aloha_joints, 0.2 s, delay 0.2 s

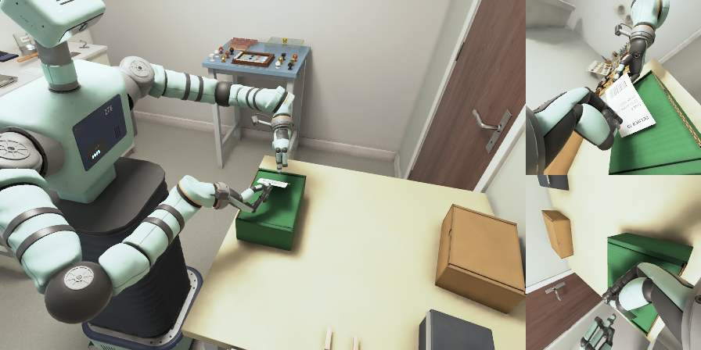R joints 69 49 -73 118 20 -57 -105, 543 -2 150, 67 70 25, 38 -4 -92, 0, tips 10 36 103, 17 36 103, 4 41 106. L joints 58 48 -35 90 116 -70 -16, 555 103 131, 9 -29 -95, -28 91 -31, 0, tips 18 -37 67, 15 -41 105, 5 -36 62. Torso joints 242. Base. Camera 650 -582 677, -16 76 -63, 98 22 1
[1.015, 0.844, -0.608, 1.576, 2.032, -1.222, -0.284, 0.00, 0.018, -0.037, 0.067, 0.015, -0.041, 0.105, 0.005, -0.036, 0.062, 1.200, 0.854, -1.272, 2.063, 0.356, -0.995, -1.841, 0.00, 0.010, 0.036, 0.103, 0.017, 0.036, 0.103, 0.004, 0.041, 0.106, 0.242, 0.000, 0.000, 0.000]

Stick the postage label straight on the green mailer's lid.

[0.984, 0.814, -0.620, 1.578, 1.985, -1.188, -0.303, 0.00, 0.019, -0.038, 0.067, 0.015, -0.040, 0.105, 0.005, -0.037, 0.063, 1.249, 0.857, -1.335, 2.057, 0.439, -1.054, -1.902, 0.00, 0.013, 0.040, 0.102, 0.016, 0.032, 0.102, 0.004, 0.037, 0.104, 0.242, 0.000, 0.000, 0.000]
